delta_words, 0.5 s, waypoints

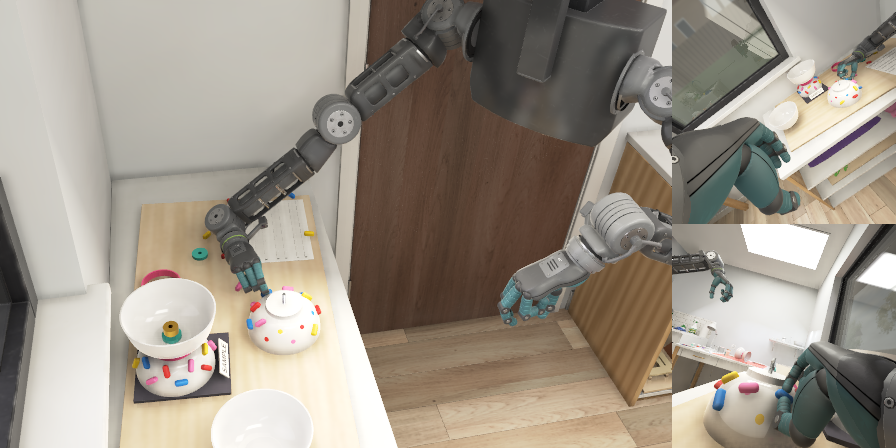R -101 1118 1121, 47 65 -60, 5 -70 -71, 0, tips 18 35 106, 19 57 109, 7 44 68, -10 42 60. L 359 870 851, 0 100 0, 98 0 20, 40, tips 15 -19 125, 23 -74 125, 6 -74 125, -10 -40 66. Base. Camera 1183, 3 63 78, 100 -4 0

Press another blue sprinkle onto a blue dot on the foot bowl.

R left 4 up 6 away 8 tipaway 0 open 12t500493501i499510499m500500504r500499504 L away 1 close 1t500500499i500500500m500500500r500500500 B500500500
